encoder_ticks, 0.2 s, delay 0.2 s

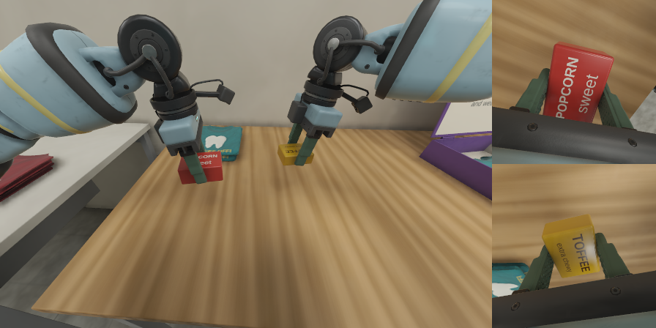R joints 153 24 -103 79 -59 86 133, 577 -97 146, -2 17 -98, -98 -18 -1, 52. L joints 135 32 -74 99 -78 102 -8, 514 115 144, 2 -13 -99, -98 -20 0, 57. Torso joints 254. Base. Head 3 38. Camera 246 5 367, 79 4 -62, 5 -100 0
3784,2323,876,2952,1373,3022,3558,52,3583,2409,1210,3173,1166,3206,1958,57,254,0,0,2048,2082,2481

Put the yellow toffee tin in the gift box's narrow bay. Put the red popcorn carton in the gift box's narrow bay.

3784,2325,876,2954,1374,3022,3559,51,3583,2408,1210,3172,1166,3206,1953,55,254,1,-10,2048,2082,2481
